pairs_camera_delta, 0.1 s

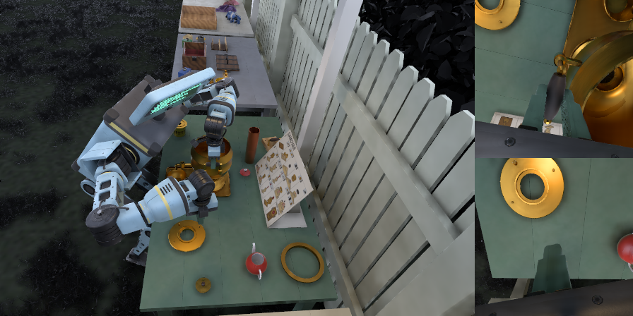R -139 236 1122, -10 74 67, 94 -15 30, 0. L -107 26 1309, -9 75 66, -9 -66 74, 19. Base. Camera 1155, 9 -74 -67

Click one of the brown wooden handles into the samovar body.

R: position x=+0 y=+0 z=+0 | L: position x=+0 y=+0 z=+1 rotation rx=+0.5 ry=+0.0 rz=+0.2 grip=-19 | base forward=+0 left=+0 turn_left=+0.0
